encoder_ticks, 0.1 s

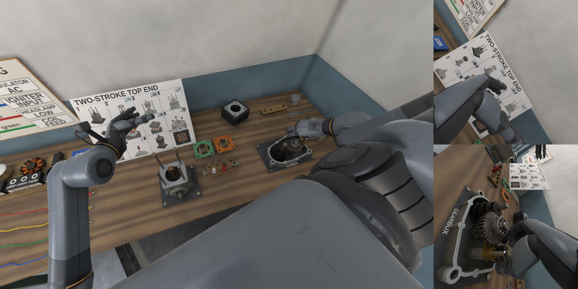R joints 27 116 -100 112 62 31 -24, 325 -567 86, 35 -30 -89, 65 76 1, 40, tips 17 18 123, 26 74 124, 6 75 125, -13 41 61. L joints 2 16 -12 119 -147 47 -88, 549 -1 295, 37 -92 -10, -83 -38 40, 96, tips 17 13 122, 29 -106 123, 6 -107 125, -18 -107 121. Torso joints 716. Base. Camera 112 -34 678, 48 -27 -83, -48 -88 0
2357,3365,909,3318,2754,2399,1774,40,17,18,123,26,74,124,6,75,125,-13,41,61,2074,2227,1909,3402,374,2581,1041,96,17,13,122,29,-106,123,6,-107,125,-18,-107,121,716,0,0,2048

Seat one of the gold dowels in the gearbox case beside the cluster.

2354,3398,920,3338,2727,2398,1804,39,17,19,123,26,74,124,6,75,125,-13,40,66,2074,2228,1910,3402,375,2581,1041,96,17,13,122,29,-106,124,6,-107,125,-18,-107,121,716,0,0,2048
